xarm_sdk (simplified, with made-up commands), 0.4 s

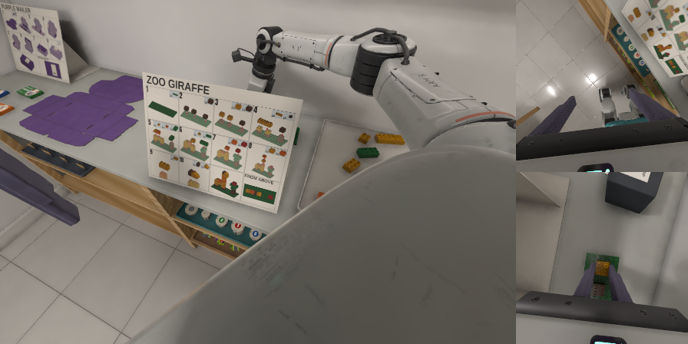R 636 -395 59, 19 15 -97, 61 -79 0, 30. L 346 139 295, 0 0 -100, 0 -100 0, 128. Base. Head -37 52. Camera 130 -45 500, 49 -37 -78, -60 -80 0
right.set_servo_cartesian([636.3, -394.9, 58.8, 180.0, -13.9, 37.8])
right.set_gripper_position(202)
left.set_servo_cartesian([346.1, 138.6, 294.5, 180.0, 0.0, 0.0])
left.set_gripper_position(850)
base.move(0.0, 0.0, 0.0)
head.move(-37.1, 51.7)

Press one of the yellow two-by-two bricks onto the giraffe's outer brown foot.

right.set_servo_cartesian([637.4, -394.7, 55.7, 180.0, -14.2, 37.9])
right.set_gripper_position(135)
left.set_servo_cartesian([346.0, 138.5, 294.6, 180.0, 0.1, 0.0])
head.move(-37.1, 51.6)
